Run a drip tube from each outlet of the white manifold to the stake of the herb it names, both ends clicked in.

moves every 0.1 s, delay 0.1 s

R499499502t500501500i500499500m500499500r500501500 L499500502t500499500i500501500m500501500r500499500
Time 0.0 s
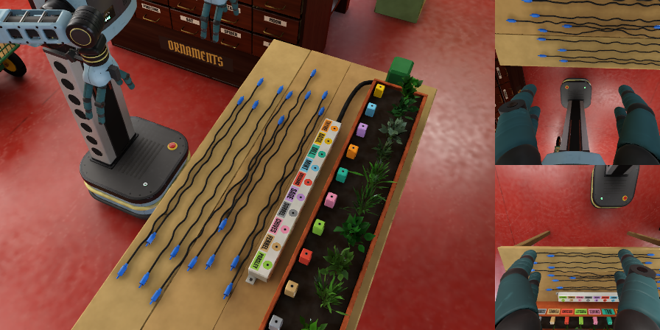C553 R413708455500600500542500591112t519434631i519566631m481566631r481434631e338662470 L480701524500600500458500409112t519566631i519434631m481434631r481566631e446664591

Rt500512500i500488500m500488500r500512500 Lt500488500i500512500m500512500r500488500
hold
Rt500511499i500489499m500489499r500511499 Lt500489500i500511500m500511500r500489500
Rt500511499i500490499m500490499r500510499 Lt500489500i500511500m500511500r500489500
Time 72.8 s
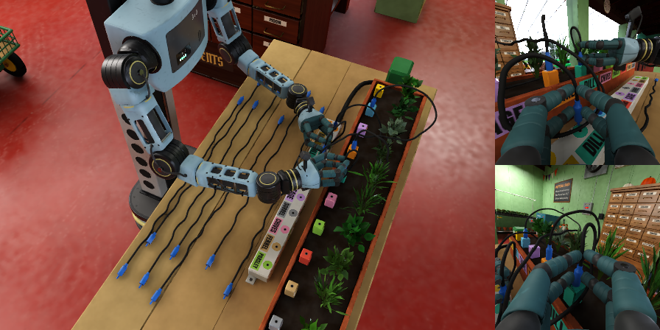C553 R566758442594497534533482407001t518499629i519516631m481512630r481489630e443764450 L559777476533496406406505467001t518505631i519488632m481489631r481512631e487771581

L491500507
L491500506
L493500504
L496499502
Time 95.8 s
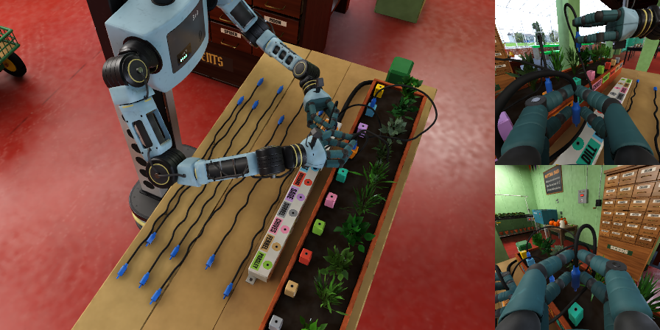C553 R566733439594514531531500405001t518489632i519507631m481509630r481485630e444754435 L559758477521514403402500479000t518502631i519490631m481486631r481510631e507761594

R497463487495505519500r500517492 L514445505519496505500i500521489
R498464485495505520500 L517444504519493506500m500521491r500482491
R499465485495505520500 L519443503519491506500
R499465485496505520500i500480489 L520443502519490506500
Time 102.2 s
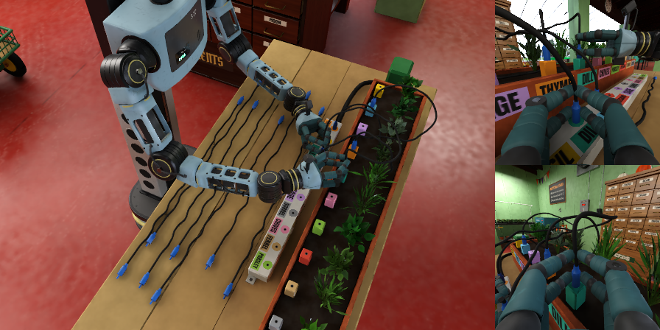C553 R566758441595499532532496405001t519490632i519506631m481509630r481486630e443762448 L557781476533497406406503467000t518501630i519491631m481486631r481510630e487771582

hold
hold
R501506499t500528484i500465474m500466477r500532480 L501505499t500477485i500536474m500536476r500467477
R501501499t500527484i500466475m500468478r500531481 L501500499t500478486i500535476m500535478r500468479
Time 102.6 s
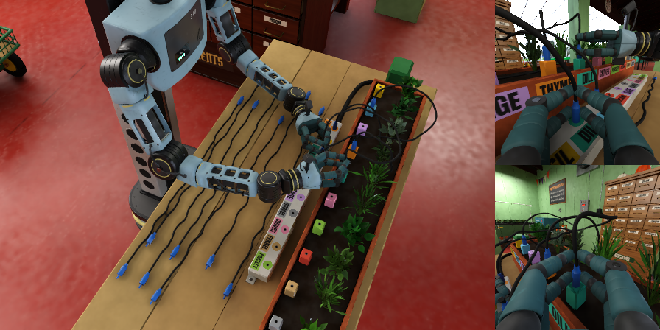C553 R566758441595499532532496405001t519490632i519506631m481509630r481486630e443762448 L557781476533497406406503467000t518501630i519491631m481486631r481509630e487771581

R501498499t500526485i500467476m500469479r500530482 L501497499t500479487i500534477m500534479r500469480
R500496499t500526486i500468477m500470480r500529483 L500496500i500533478r500470480
Rt500525486i500468478m500470481 Lt500480487m500533480r500470481
Rm500471481r500528484 Li500532479m500532481
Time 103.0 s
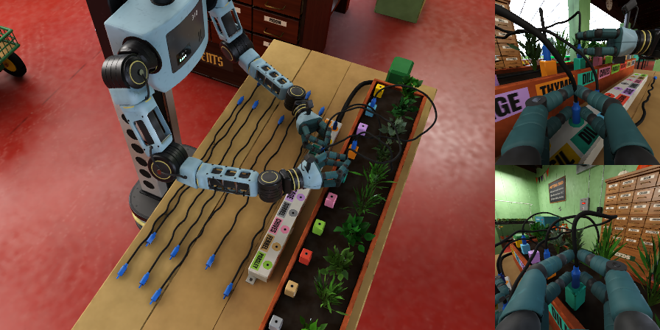C553 R567758441594500533533497406001t519490632i519507631m481509630r481485630e442762447 L558781476533499406406502467000t518502630i519491631m481486631r481510630e488771584

R498497500499500499500i500469479m500471482 Lt500480488
Lr500471482
Rt500524487m500472482
Li500532480
L499497500m500531481
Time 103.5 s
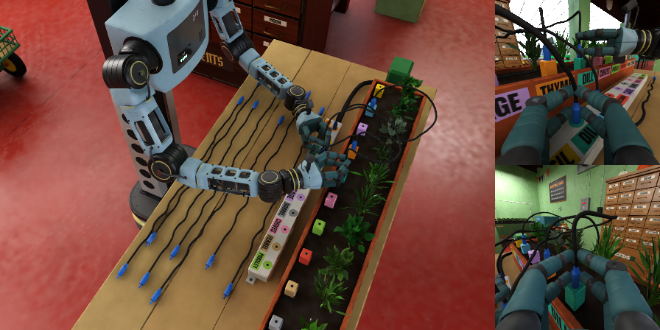C553 R567758441594500533533496406001t518490632i519507631m481509630r481485630e442762447 L558780476533499406406502467000t518502630i519491631m481486631r481510630e488771584

Rt500521489i500474483m500476485r500525487 Lt500484490i500527483m500528484r500475485
Rt500508495i500489493m500490494r500513495 Lt500498497i500512493m500514493r500489494
Rt500495499i500507499m500506500r500499500 Lt500513501i500495499m500499499r500505500
Rt500491500i500513500m500510501r500496501 Lt500517501i500490500m500494500r500509501
Rt500490500i500514501m500511501r500495501 Lt500517501i500488501m500493501r500509501
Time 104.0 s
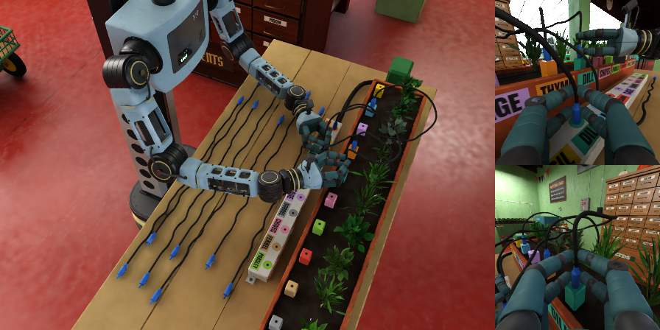C553 R567758441594500533533496406003t518489631i519508630m481510630r481484630e442762447 L558780476533499406406502467000t519506630i519490631m481486631r481512630e488771584

Rt500494500m500508501 Lt500508501i500491501m500494501
Rt500498500i500503500m500503500r500498500 Lt500502500i500497500m500498500r500503500
R500500501
Rt500501500r500501500 Lr500499500
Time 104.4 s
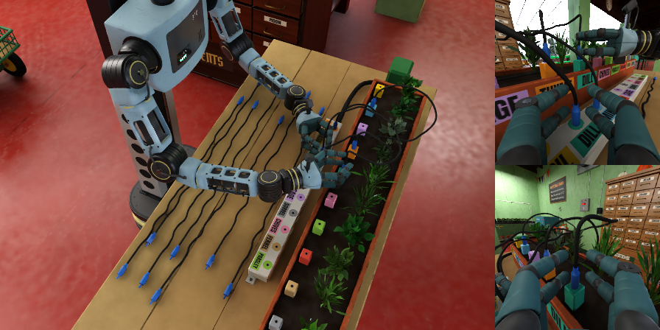C553 R567757440594500533533496406024t518480631i519520631m481520631r481480631e442762447 L558780476533499406406502467024t519520631i519480631m481480631r481520631e488771584

hold
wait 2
R497499500 L499499503
R494499499499499501500 L498499506501500499500
R486498496497498503500 L496498511502500498500
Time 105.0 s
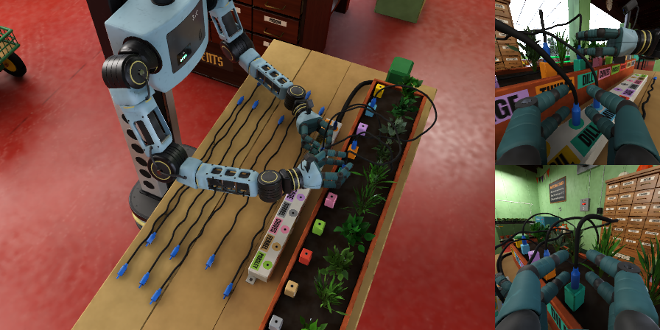C553 R567757440594500533533496406023t518480631i519520631m481520631r481481631e442762447 L558780476533499406406502467023t519520631i519480631m481480631r481519631e488771584

R476496493494497505500 L494497517504501497500
R462494488491497507500 L492494521505502495500
R451492484490496509500 L491493522506503494500
R442491482489495510500 L492492521507503494500
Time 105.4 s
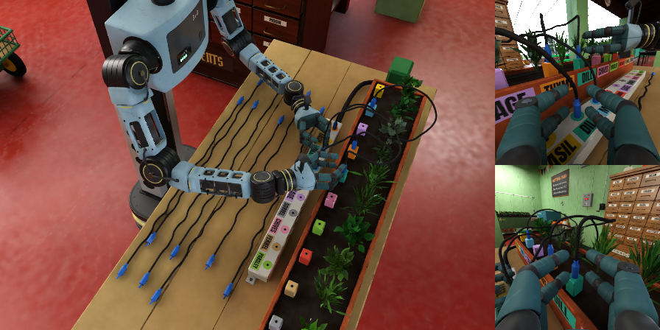C553 R559756438593507535535492407023t518480631i519520631m481520631r481481631e435762441 L556779481533502405406507468023t519520631i519480631m481480631r481519631e489770591

R438491480488495510500 L493492519508503494500e521484534
R436491479488495510500 L494491518508503494500e524481533
R436491479488494511500e448472475 L494491518508503494500e523479531
R441493481487494511500e453470477 L494491518508503494500e522478529
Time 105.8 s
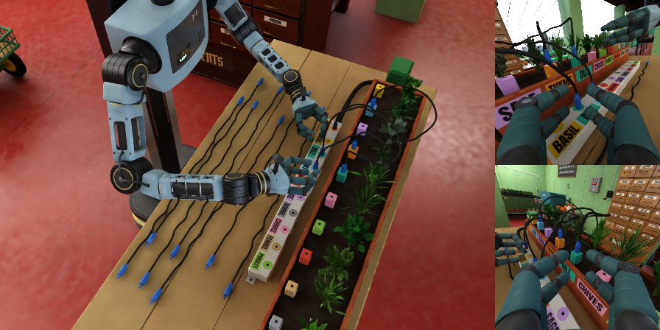C553 R542754431591521537540485410023t518481631i519520631m481520631r481481631e417757431 L554777487530508405405515471023t519520631i519480631m481480631r481519631e495765603

R447495483487493512500 L495490517508503493500e521477527
R458499485486493513500 L496490517509504492500e517478523
R468503486484493514500 L498489518510504492500e511482520
R477507487483493514500 L499489519511504492500
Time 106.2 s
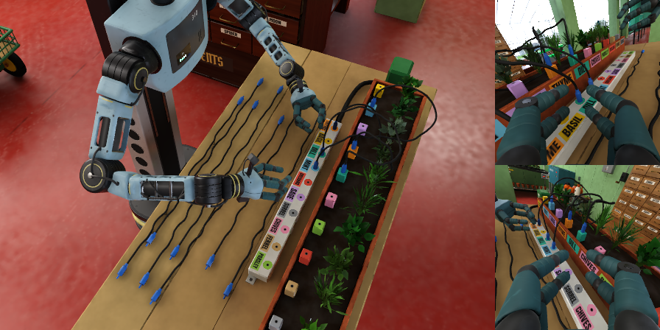C553 R520753424583540538550477416023t518481631i519520631m481520631r481481631e403746424 L552774493527516405406526477023t519520631i519480631m481480631r481519631e502758613

R481509487483493515500 L499489519511504491500
R483510488483493515500 L499489519511504491500
R483510488483493515500 L499490518511504491500
R483510488484493515500 L499491519513504493500
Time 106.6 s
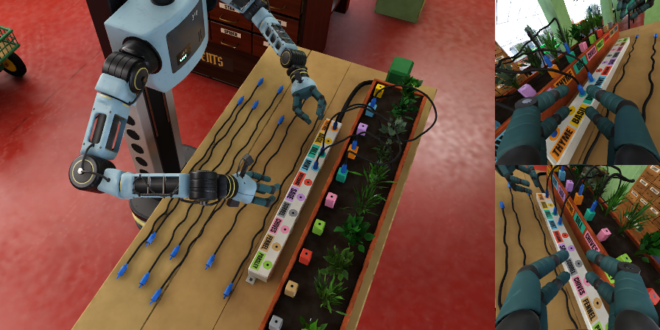C553 R513756419571561534561470426023t518481631i519520631m481520631r481481631e401737419 L552771500525526407409538486023t519520631i519480631m481480631r481519631e503753619

R482511487486494515500 L499494520515504495500
R482511487488495514500 L500497521517504498500
R481512486490496513500 L500501522520504500500
R480512486492496513500 L500503523522504502500
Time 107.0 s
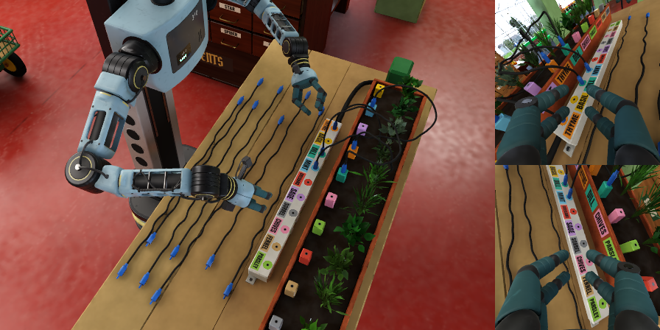C553 R507761414557577527571469437023t518481631i519520631m481520631r481481631e401730415 L551769506523540411411545498023t519520631i519480631m481480631r481519631e505747624

R479512485493497512500 L499503523523504503500
R479512485494497512500 L499504523523504504500
R479512485494497512500 L500505523523504504500
R479512485494497512500 L500505523523504504500
